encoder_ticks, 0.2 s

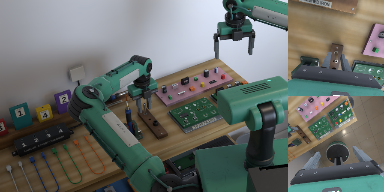R joints 135 18 -108 76 -48 98 -125, 575 -62 335, 0 0 -100, 0 -100 0, 110. L joints 116 35 -124 81 114 -76 57, 684 269 50, 0 0 -100, 36 -93 0, 31. Torso joints 447. Base. Camera -838 337 1283, 79 -4 -61, -11 -99 -8
3584,2247,823,2914,1496,3168,626,110,3363,2451,636,2969,3343,1184,2700,31,447,0,0,2048

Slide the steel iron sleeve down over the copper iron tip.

3584,2247,823,2914,1496,3168,626,110,3362,2451,636,2968,3344,1183,2699,7,447,0,0,2048
